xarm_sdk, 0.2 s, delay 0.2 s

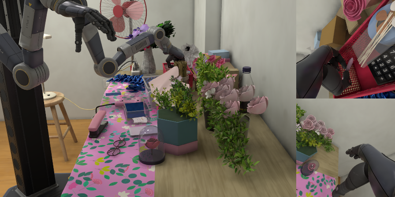R 544 -17 375, 34 2 -94, 80 52 30, 96, tips 15 -12 123, 21 106 124, 4 106 125, -13 107 122, -28 104 102. L 209 697 100, -32 19 -93, -52 -85 0, 0, tips 17 -34 107, 19 -54 108, 6 -44 66, -10 -41 59, -21 -41 53. Camera 1382 -586 547, -69 64 -33, 69 73 -4
right.set_servo_cartesian([543.9, -16.9, 375.2, 162.5, 9.4, 120.2])
right.set_gripper_position(850)
right.move_thumb(14.9, -12.0, 123.1)
right.move_index(21.1, 105.6, 124.2)
right.move_middle(3.9, 106.3, 125.3)
right.move_ring(-12.5, 106.7, 121.6)
right.move_little(-28.1, 104.4, 102.2)
left.set_servo_cartesian([208.7, 697.5, 100.0, 179.9, 22.0, -31.5])
left.set_gripper_position(0)
left.move_thumb(17.2, -34.3, 106.7)
left.move_index(19.3, -54.0, 107.6)
left.move_middle(6.5, -44.1, 66.3)
left.move_ring(-10.2, -41.4, 59.1)
left.move_little(-21.4, -40.6, 53.2)

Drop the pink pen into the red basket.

right.set_servo_cartesian([543.9, -16.7, 375.1, 162.5, 9.4, 120.2])
left.set_servo_cartesian([207.8, 696.5, 90.1, 179.9, 22.1, -31.2])
left.move_thumb(17.4, -37.1, 105.5)
left.move_index(19.7, -51.1, 106.1)
left.move_middle(6.5, -44.1, 66.4)
left.move_ring(-10.4, -41.4, 58.7)
left.move_little(-21.1, -41.1, 52.4)
